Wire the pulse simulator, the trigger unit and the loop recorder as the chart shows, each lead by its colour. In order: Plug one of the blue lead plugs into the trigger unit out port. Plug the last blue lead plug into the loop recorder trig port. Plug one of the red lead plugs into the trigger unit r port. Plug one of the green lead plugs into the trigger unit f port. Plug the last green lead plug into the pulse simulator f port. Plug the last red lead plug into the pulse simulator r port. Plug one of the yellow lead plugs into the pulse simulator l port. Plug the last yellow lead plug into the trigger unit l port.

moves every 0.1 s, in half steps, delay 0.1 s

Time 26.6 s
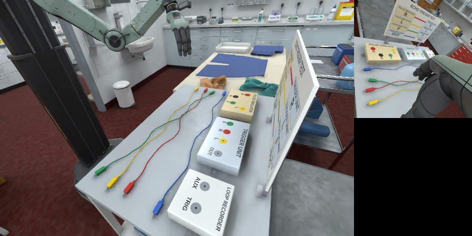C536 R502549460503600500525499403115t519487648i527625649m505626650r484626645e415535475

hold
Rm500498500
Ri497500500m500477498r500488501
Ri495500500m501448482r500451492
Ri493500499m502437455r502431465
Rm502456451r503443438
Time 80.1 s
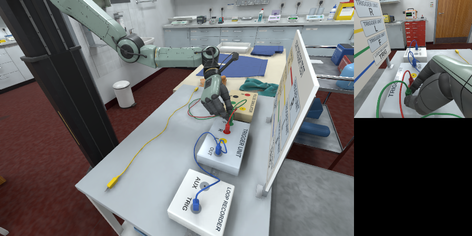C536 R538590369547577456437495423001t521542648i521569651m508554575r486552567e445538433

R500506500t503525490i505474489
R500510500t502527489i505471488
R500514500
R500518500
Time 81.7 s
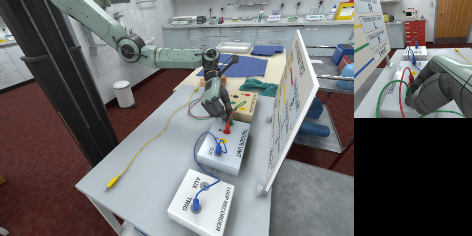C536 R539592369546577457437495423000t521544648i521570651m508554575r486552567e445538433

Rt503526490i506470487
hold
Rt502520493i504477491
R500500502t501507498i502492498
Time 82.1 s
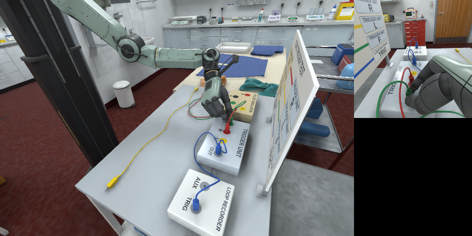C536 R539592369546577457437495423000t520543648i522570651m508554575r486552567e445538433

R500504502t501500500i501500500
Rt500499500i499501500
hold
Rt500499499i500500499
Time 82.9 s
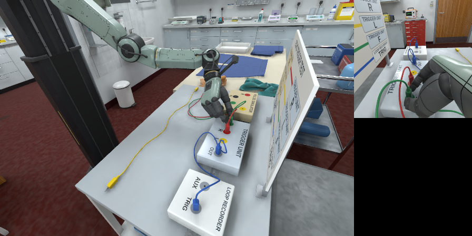C536 R539593370546577457437495423012t520535648i521578650m508553578r486550571e445538433

R498496500i499500500m500500506r500499507
R489476509t500501500r500499505
R480454520500498500500t500501500m500500503r500500503
R476446531500494500500i500499500m500500503r500500502
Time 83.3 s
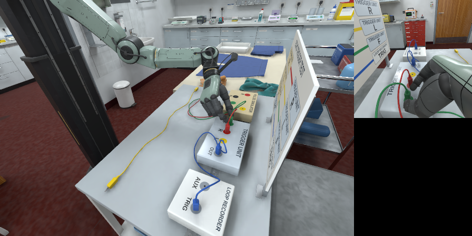C536 R537588372547577457437495422013t520534648i520579650m508553584r486548579e441542435

R475448537500488500500
R477458540500482500500m499500503
R482476546500474498500
R488492551500468498500m500500502
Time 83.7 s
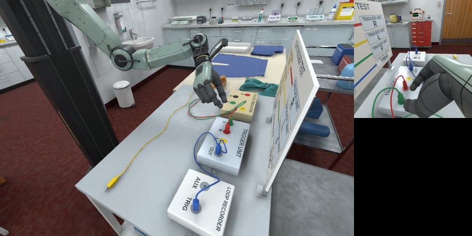C536 R532579381553577465449496414012t520535649i521578650m508553588r486549580e430550438

R492502551500464498500m500500502
R494506550500462498500
R496510550500462498500
R496510550502462498500
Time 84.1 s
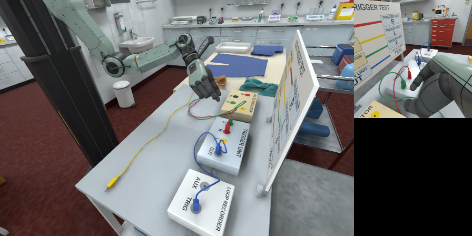C536 R531580393561577481474497403012t520535649i521578650m508553590r486549580e417558441

R496510548502462498500
R497510546502462498500
R496510548502462498500
R496510548502462498500
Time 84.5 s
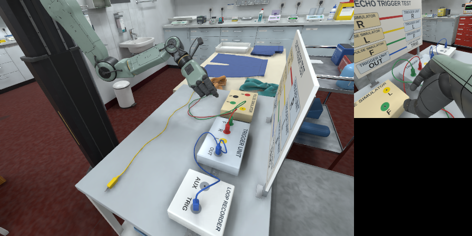C536 R531582405564577500503498400012t520535649i521578650m508553590r486549580e406562442

R498510548502462498500
R498510548502462498500
R498510548502462498500
R500510548502462496500
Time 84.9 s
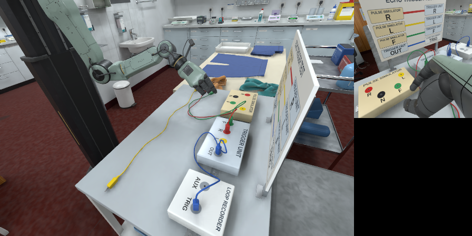C536 R530584417562576519531499405012t520535649i521578650m508553590r486549580e399564442

R500514550502462498500
R500518554502462498500
R499526562502464498500
R498534566502468498500
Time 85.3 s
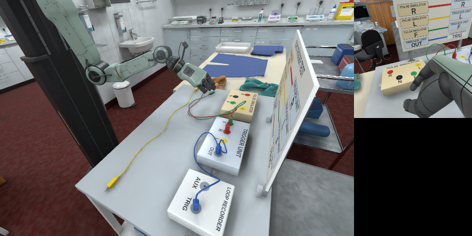C536 R530587428556575535553499415012t520535649i521578650m508553590r486549580e395565442

R499542560502480498500
R499542546
R499526524
R499508508
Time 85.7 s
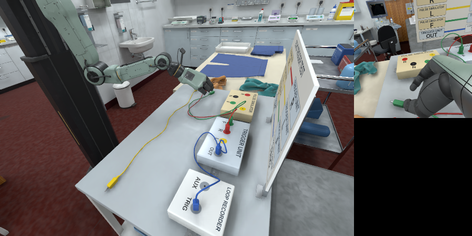C536 R529595440552574542563499422012t520535649i521578650m508553590r486549580e392565443

hold
hold
R509512507
R518526514500500502500
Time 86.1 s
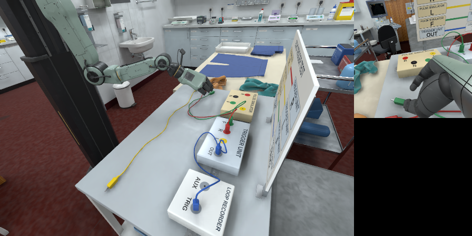C536 R530596440552574542563499422012t520535649i521578650m508553590r486549580e393565443

R522532519
R522532519502498500500
R518528516
R515522512500500500500
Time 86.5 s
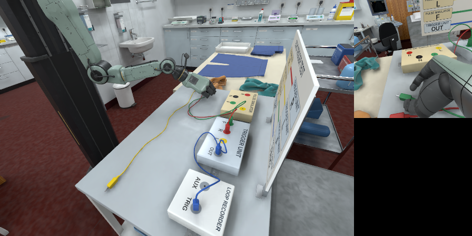C536 R535603444551574543564500423012t520535649i521578650m508553590r486549580e397564444

R507512507
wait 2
R500506500t499500500i500497499
R500508500t499504500i501494500
hold
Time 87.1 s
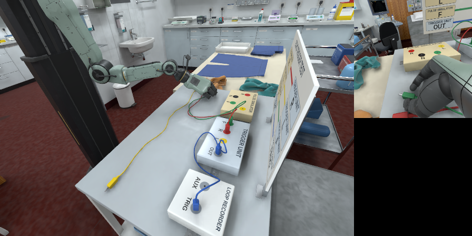C536 R536604445552574543564500423011t521535648i521577650m508553590r486549580e398564444

R500508500i500496500
Rt498504500i500494500
R500508500t498504500
Rt498505500i501494500
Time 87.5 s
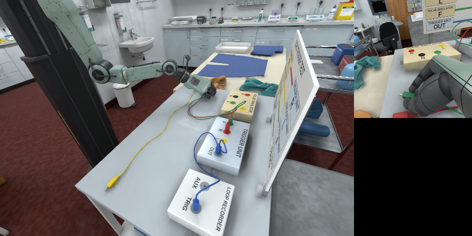C536 R536604445552574543564500423004t522539649i521570651m508553590r486549580e398564444

R500504500t498505498i501494498
R500482498492496503500t499515495i503484494m500499497r500500497
R505454495483490504500t500525490i504476489m500500496r500500496
R507434491477484503500t503528489i505473488m500500496
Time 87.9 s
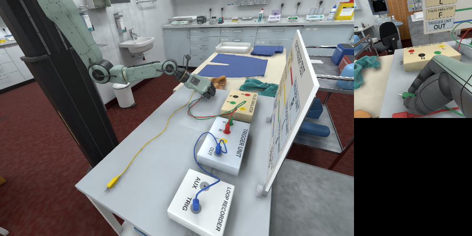C536 R536602445550576541565498424001t520540649i522568650m508553588r486549578e399564444

R507432489471480505500t503524491i505476490m500500496r500500497
R508444485469478504500t502517494i503483493m500500496r500500497
R510458483469478504500t502514496i503486495m500500496r500500497
R510472481469478504500t502511497i502488496m500500496r500501497
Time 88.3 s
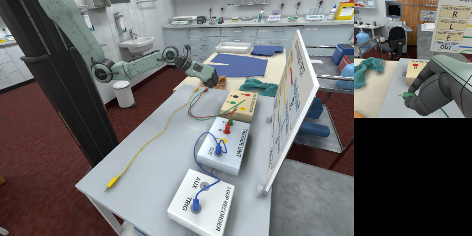C536 R537589442542586530576485437001t520541648i522568650m508553583r486549574e404562443

R510478481469478504500m500500496r500501497
R511480479469480504500t502514496i502487495m500500497r500501497
R511482479469480504500t502512497i502488496m500500497r500501497
R510484481469478504500t502515495i503485494m500501497
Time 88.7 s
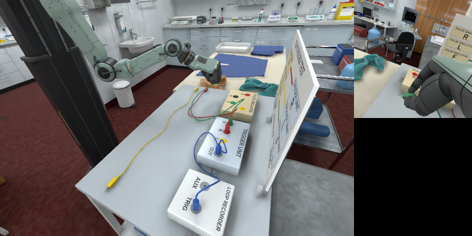C536 R539584436535592515586475455001t521540648i522568650m508553578r486550570e409561442

R510486481469478504500t502513496i502488496r500501498
R509490479469480504500t502515495i502486495r500501499
R509490479469480504500t502518494i502483493
R509490479469478504500t502520493i503480492
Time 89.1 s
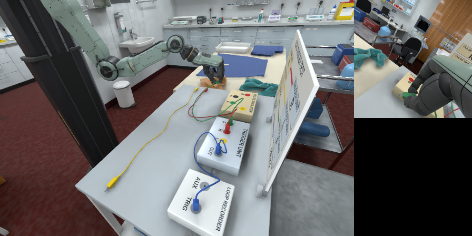C536 R541582431531595498592470476002t521541648i522568650m508554576r486551567e412560441

R509492479469478504500t502518494i503482493
R508492481469480504500t503520493i504480492
R510492481469480504500t503523492i504478491
R509494479469478504500t503521493i504479492
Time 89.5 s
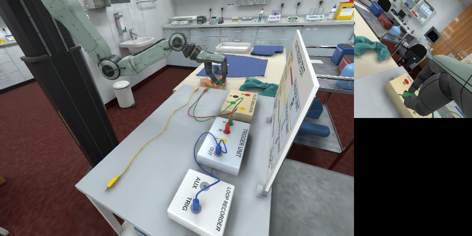C536 R543580427529594483595470496001t521541648i522568650m508554576r486551567e415559441

R509496479469478504500t502517494i502483493
R509496479469478504500t503520493i502480492
R509496479469478504500t503522492i501477490
R509498477469480504500t504525491i504475489
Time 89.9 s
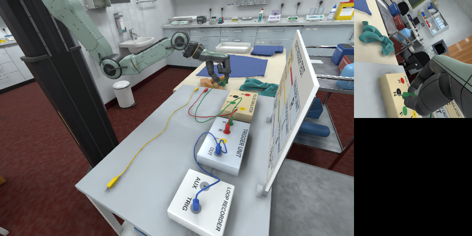C536 R545579421531588464594476522001t521541648i522568650m508554576r486551567e418557439

R509500477469480504500t504526490i505474489
R511504475469478504500
R511508473469478504500
R513520471471480505500
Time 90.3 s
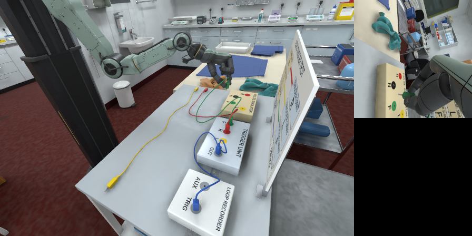C536 R548579415535578449590487542001t522541648i522568650m508554576r486551567e419556438

R518530470471480503500
R517534472478484501500
R515532478484488502500
R508520487
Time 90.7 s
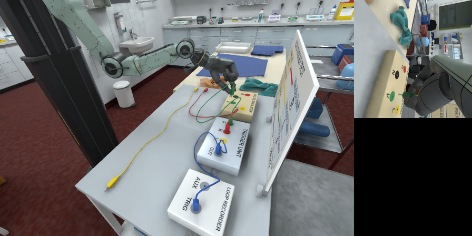C536 R552585408541569440584498555000t522541648i522568650m508554576r486551567e421555436

R500506496498498500500t503523492i505476490
Rt503520493i504479491
Rt502513496i503486495m500500499r500501499
Rt501511497i502488496
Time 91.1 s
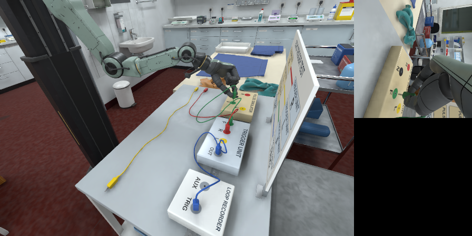C536 R552586407542567439582500557001t522541648i522568650m508554576r486551567e421555436

hold
Rm500500501
hold
hold
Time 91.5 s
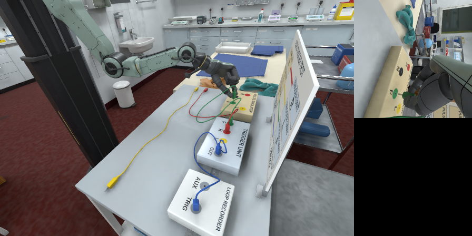C536 R552586407542567439582500557002t522540649i522568650m508554575r486552567e421555436

R500504500498500500500
R500510500496500500500
R500512500
R500510500
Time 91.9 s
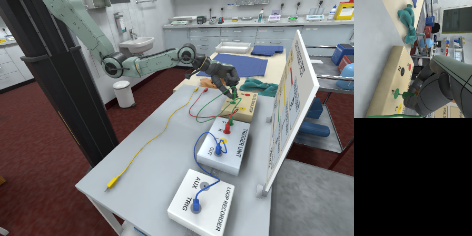C536 R552588407542566438583501556002t522540649i522568650m508554576r486552567e421555437

R500510500
R498510500
R498506500
Rt502514496i502487495r500500501
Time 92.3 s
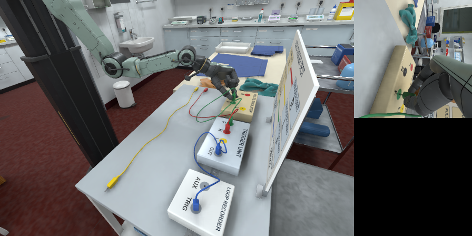C536 R552589407542566438583500557002t522540649i522568650m508554576r486552567e421556437

R500504498t502516495i503484494
Rt502519494i503481493
Rt503523492i504477491
R500506498t503525490i505475489
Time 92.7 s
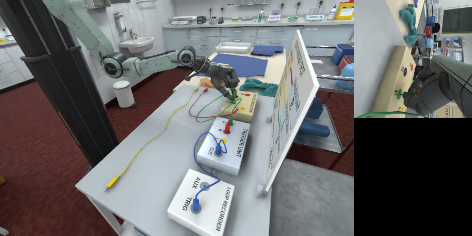C536 R552590407542566438582500557001t522541648i522568650m508554576r486552567e421556437

R498512498t503526490i505473488
R498516496
R498520496
R498520496
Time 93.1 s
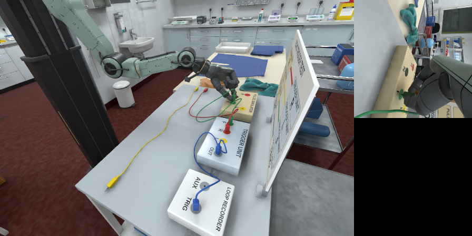C536 R552591407543566438582500557000t522542648i522568650m508554576r486552567e421556437

R497524496
R497528496
R497532496
hold
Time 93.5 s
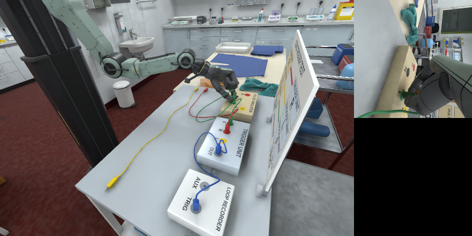C536 R552592407543566438582499557000t521542648i522568650m508554576r486552567e420556437

Rt502525490
hold
hold
R498508496
R500494498
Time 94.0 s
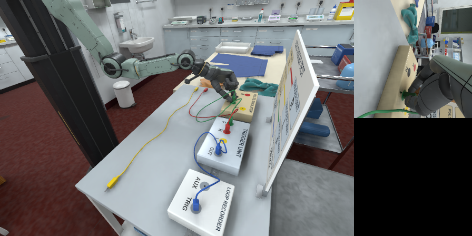C536 R552592407543566438582499557000t521542648i522568650m508554576r486552567e420556437

R500494498
hold
Rt501523491i504475489
Rt500525490i504473487
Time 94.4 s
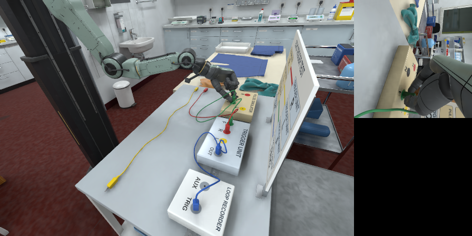C536 R552592407542566438582500557000t522542648i522568650m508554576r486552567e420556436

hold
Rt500520493i504479491
R498500500t500507498i500493498
R498504500t500499500i499500500
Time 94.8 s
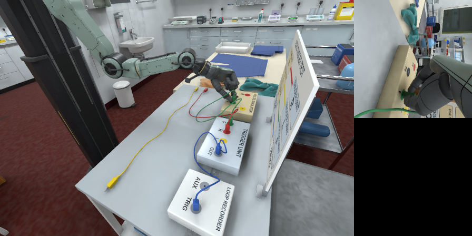C536 R552592407542566438582500557001t522541648i523569650m508554576r486552567e420556437

Ri499500500
Rt500499500i499500500
Rt500499500i499500500
Rt500497500i499502500
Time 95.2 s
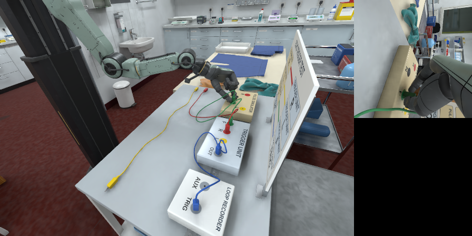C536 R552592407542566438582501557004t522539648i521571651m508554576r486552567e420556437

Rt500493500i499508499m500499503r500498503
Rt499494500i499509498m500498505r500497507
Rt498497500i499505499m500499509r500497508
Rt499501500i500501500m500501506r500499507
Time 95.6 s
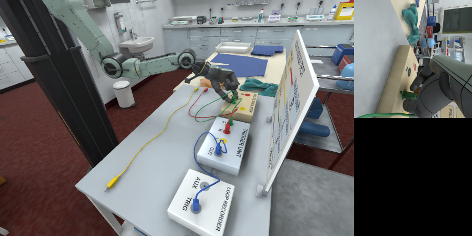C536 R552593407542566438583501556013t521533648i520579649m508552582r486549574e420556437

Rt499501500i500499501m500500503r500499505
R493484511m500500503
R483460524m500500503r500500502
R476446535506504501500
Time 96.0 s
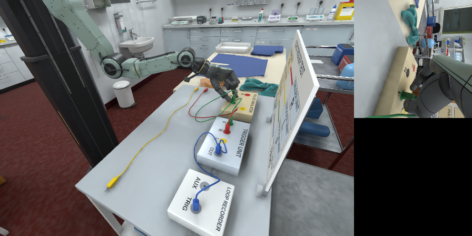C536 R551590408542566438582501557012t520534648i520579650m508552586r486548579e420556437

R473444541516508500500m500500503
R475458537524514501500
R483476528530518502500
R487490523532518500500
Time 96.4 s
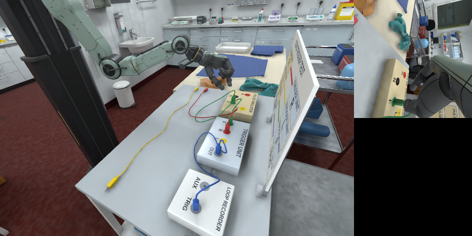C536 R545580417536576446587492548012t520534648i521578650m508552589r486549580e417558439

R488494519532518500500
R488496517532518500500
R488498515532518500500
R488502515530518500500
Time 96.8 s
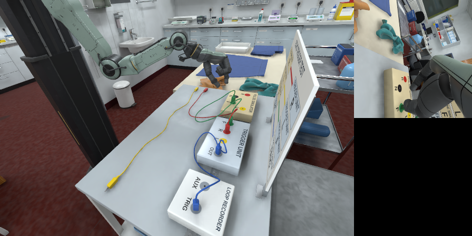C536 R542580422530587462593482532012t520534648i521578650m508552589r486549580e416558439

R490504513530518500500
R490504513532518500500
R488504513532518500500
R489504511530518500500
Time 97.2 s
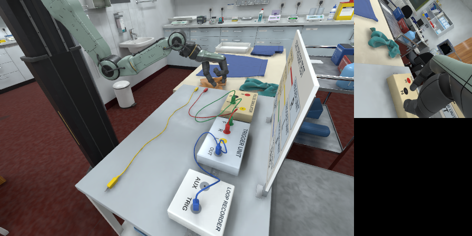C536 R539581426527594480596476514012t520534648i521578650m508552589r486549580e414559439

R491504511530518500500
R491506511532518500500
R489506511532518500500
R488506513530516500500
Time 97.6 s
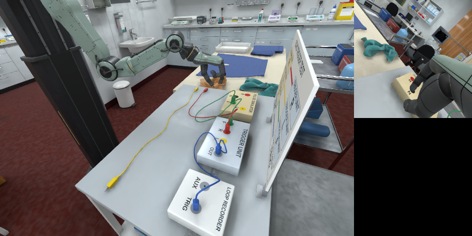C536 R537582429525597500597475494012t520534648i521578650m508552589r486549580e412560439

R488506513530516500500
R488508513532518500500
R486508512532518500500
R486510512530518500500
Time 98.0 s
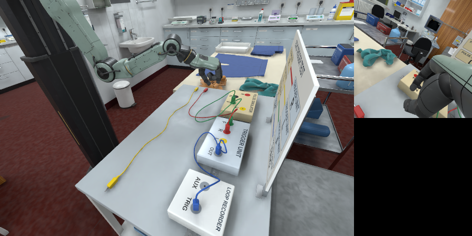C536 R534584433527594519594478475012t520534648i521578650m508552589r486549580e408561439

R486510512530518500500
R486510512532518500500
R486510514532518500500
R486512516530518500500
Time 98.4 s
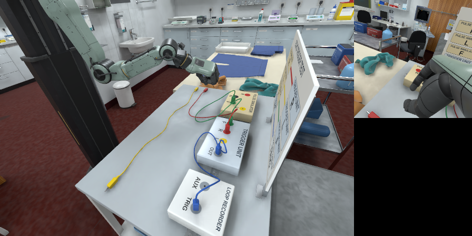C536 R532585436531587537590486458012t520534648i521578650m508552589r486549580e403563439

R484516518530516500500
R481520524532516500500
R479526528530518500500
R476534531520512500500
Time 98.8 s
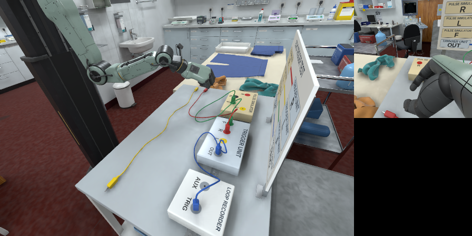C536 R528589442537577552583498445012t520534648i521578650m508552589r486549580e396564441

R476540533510504501500
R483530524
R493514511500500500500
hold
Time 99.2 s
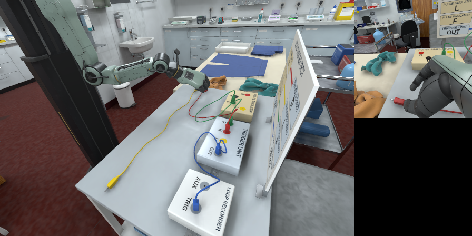C536 R524595447538575555582500443012t520534648i521578650m508552589r486549580e391565442

hold
R505512509
R512524520500500498500
R517532524
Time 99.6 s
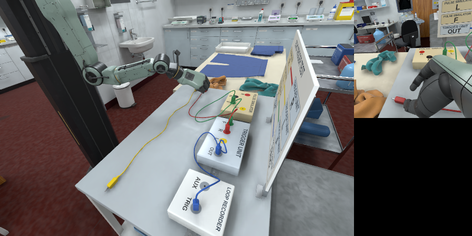C536 R525597449538575555582500443012t520534648i521578650m508552589r486549580e391565442

R517532524
R516528520500502500500
R510522517
R505512509
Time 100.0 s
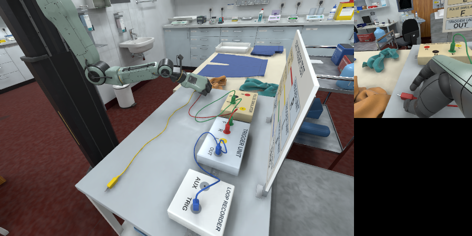C536 R529604454539574555582500442012t520534648i521578650m508552589r486549580e394565443

hold
hold
R500506500t499502501i501496500
R500508500t499503500i501494500
Rt498504500i500494500
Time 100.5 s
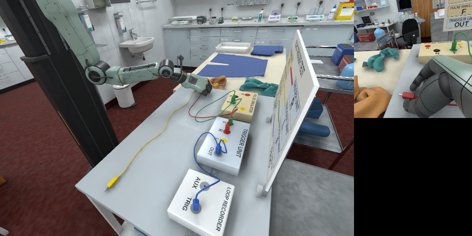C536 R529604454539574555582500442010t521535649i521576650m508552589r486549580e394565443

Rt498505500i500494500
Ri501494500
Rt498505500i501494500
Rt497502499i500498499
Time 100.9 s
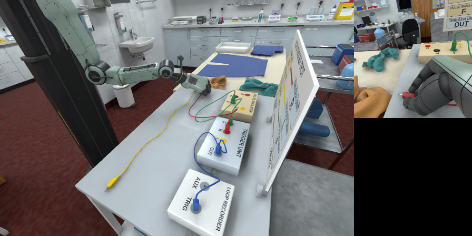C536 R529604454539574555582500442003t522539649i522569651m508552589r486549580e394565443

R500502500t498512496i501489496m500500498r500500498
R502478500492496501500t500522492i504479491m500500496r500500496
R506450497482490500500t501528489i505473488
R513430495474484499500t502524491i504475489m500500496r500500497
